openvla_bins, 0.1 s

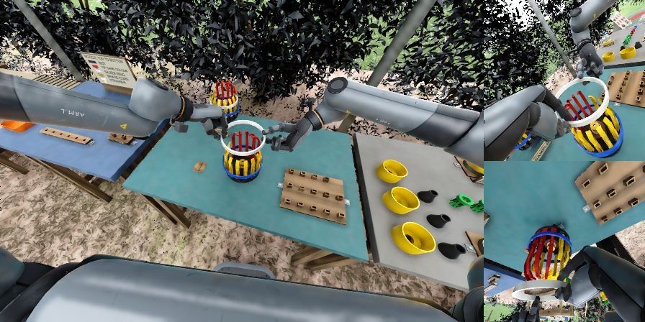R 81 -79 535, -100 0 -1, -1 85 52, 3, tips 16 31 124, 24 57 126, 6 44 75, -13 40 66. L -71 -85 528, 21 57 80, -73 63 -26, 0, tips 16 -40 123, 24 -54 125, 6 -45 63, -14 -42 56. Base. Camera 622, 0 -61 -79

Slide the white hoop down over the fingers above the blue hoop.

128 128 128 128 128 128 0 128 133 126 127 123 126 128 128 127 128 128 127 128 128 128 128 128 128 0 128 128 128 128 128 128 128 128 128 128 128 128 128 128 128
